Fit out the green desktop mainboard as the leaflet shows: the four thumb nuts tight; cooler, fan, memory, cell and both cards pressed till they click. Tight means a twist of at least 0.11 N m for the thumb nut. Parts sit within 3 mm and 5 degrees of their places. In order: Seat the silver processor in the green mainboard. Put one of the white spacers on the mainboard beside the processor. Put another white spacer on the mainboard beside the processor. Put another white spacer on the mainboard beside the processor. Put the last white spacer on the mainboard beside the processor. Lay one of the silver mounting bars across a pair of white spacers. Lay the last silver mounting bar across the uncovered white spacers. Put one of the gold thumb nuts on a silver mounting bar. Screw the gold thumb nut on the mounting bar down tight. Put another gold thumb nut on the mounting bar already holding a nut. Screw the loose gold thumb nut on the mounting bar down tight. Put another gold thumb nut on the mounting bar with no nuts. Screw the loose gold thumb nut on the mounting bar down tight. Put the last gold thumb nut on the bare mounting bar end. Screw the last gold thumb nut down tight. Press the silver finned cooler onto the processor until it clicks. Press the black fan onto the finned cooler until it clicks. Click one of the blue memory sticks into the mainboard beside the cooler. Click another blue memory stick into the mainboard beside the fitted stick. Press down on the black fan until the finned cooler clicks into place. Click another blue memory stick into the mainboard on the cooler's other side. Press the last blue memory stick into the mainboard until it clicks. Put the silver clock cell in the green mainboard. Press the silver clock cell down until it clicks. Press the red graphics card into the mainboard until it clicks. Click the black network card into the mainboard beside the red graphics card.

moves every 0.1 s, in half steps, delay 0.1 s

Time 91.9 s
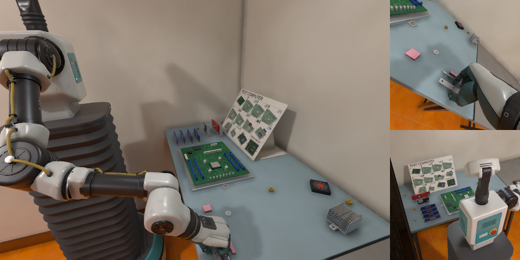C524 R506623324505600501597495524008t515530624i515563626m506544574r490540566l479539559e404553329

Rt500503500i500495500
Rt500503500i500495500
Rt500504501i500499500
Rt501503499i501495498r500500499
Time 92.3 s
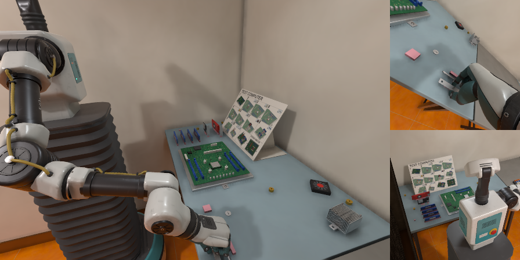C524 R506623324505600501597495524004t515533624i516559626m506544574r490540566l479539559e404553329

Rt501507498i501491497m500500497r500500497l500500498
R499498503t501509496i502489496
Rm500500497r500500497l501500497
Rt501510497i502490497m500500497r500500497
